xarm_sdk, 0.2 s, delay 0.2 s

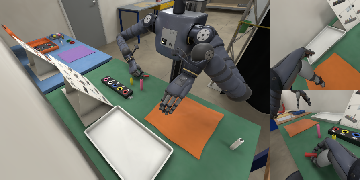R 323 -25 847, -46 54 -70, 77 64 0, 2, tips 15 34 124, 18 59 126, 6 44 66, -10 40 58, -21 40 53. L 474 350 987, 0 0 -100, -100 0 0, 96, tips 15 12 123, 21 -106 124, 4 -106 125, -13 -107 122, -28 -104 102. Base. Camera 794 553 1401, -40 -61 -68, -80 60 -6
right.set_servo_cartesian([323.4, -25.1, 847.5, 179.8, -45.2, 130.2])
right.set_gripper_position(20)
right.move_thumb(15.0, 34.3, 123.8)
right.move_index(18.3, 59.4, 125.9)
right.move_middle(6.4, 43.6, 66.2)
right.move_ring(-9.6, 40.1, 58.4)
right.move_little(-21.3, 40.0, 53.0)
left.set_servo_cartesian([474.0, 349.6, 987.3, 180.0, 0.0, -90.0])
left.set_gripper_position(850)
left.move_thumb(15.0, 12.0, 123.1)
left.move_index(21.1, -105.7, 124.2)
left.move_middle(4.0, -106.2, 125.3)
left.move_ring(-12.6, -106.9, 121.5)
left.move_little(-28.2, -104.4, 102.2)
base.move(0.0, 0.0, 0.0)

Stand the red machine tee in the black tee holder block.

right.set_servo_cartesian([343.3, -18.7, 909.8, 180.0, -39.6, 130.3])
right.set_gripper_position(0)
right.move_thumb(17.9, 43.4, 120.9)
right.move_index(17.5, 49.4, 123.1)
right.move_middle(6.4, 44.6, 63.0)
right.move_ring(-10.6, 41.7, 56.4)
right.move_little(-21.4, 41.5, 51.2)
left.set_servo_cartesian([474.0, 349.9, 987.2, 180.0, 0.0, -90.0])
